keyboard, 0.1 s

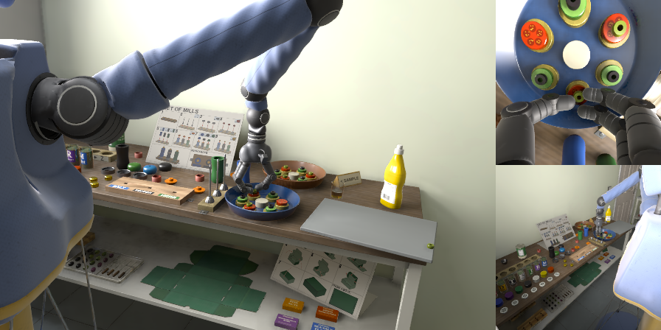R 44 545 1348, -1 100 0, -96 -1 -29, 7, tips 0 -17 159, 15 16 160, -15 10 159. Base. Camera 577, 1 32 95, 100 -5 0

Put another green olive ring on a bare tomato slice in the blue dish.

> f1 z6 thumb 0 -2 0 index 0 2 0 middle 0 2 0
